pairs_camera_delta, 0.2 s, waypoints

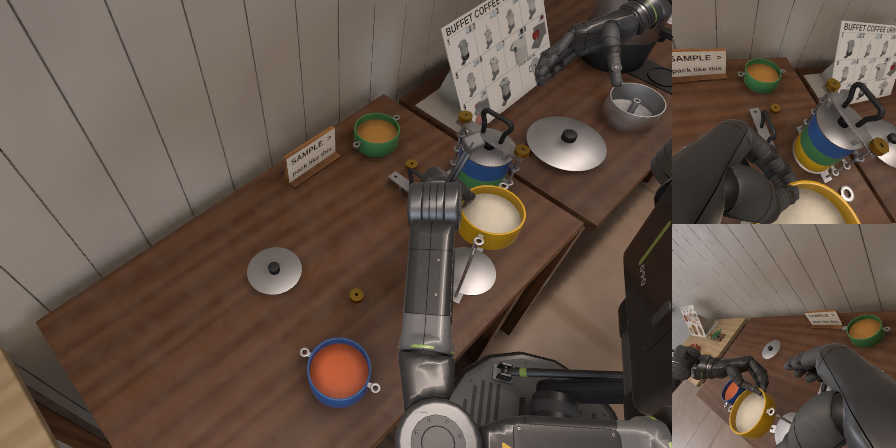R 412 -252 828, -35 92 -18, -87 -24 43, 96, tips 15 -12 123, 21 106 124, 4 106 125, -13 107 122, -28 104 102. L 235 -55 880, 73 17 66, 51 50 -70, 0, tips 15 -39 124, 19 -51 125, 5 -53 125, -13 -51 121, -28 -49 109. Base. Camera 883, -1 -59 -81

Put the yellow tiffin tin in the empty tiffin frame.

R: position x=+0 y=+0 z=+0 rotation rx=+0.0 ry=+0.0 rz=+0.0 thumb thumb_x=+0 thumb_y=+0 thumb_z=+0 index index_x=+0 index_y=+0 index_z=+0 middle middle_x=+0 middle_y=+0 middle_z=+0 ring ring_x=+0 ring_y=+0 ring_z=+0 little little_x=+0 little_y=+0 little_z=+0 | L: position x=+0 y=+3 z=+2 rotation rx=+0.2 ry=+0.0 rz=+0.0 thumb thumb_x=+7 thumb_y=-33 thumb_z=-17 index index_x=+0 index_y=+18 index_z=-9 middle middle_x=+0 middle_y=+8 middle_z=-4 ring ring_x=+1 ring_y=+4 ring_z=-2 little little_x=+0 little_y=+0 little_z=+0 | base forward=+0 left=+0 turn_left=+0.0
